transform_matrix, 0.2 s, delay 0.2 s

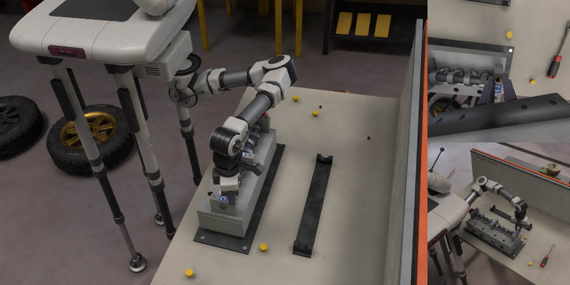R 522 -365 1012, 0 0 -100, 33 -94 0, 17. Base. Camera 855 -1120 1997, -32 66 -68, 93 34 -11
matrix: 0.943 0.334 -0.005 0.522 0.334 -0.943 0.003 -0.365 -0.004 -0.005 -1.000 1.012; gripper: 0.017
base: 0.000 0.000 0.000

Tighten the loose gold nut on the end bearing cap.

matrix: 0.345 0.939 -0.001 0.522 0.939 -0.345 0.006 -0.366 0.005 -0.003 -1.000 1.012
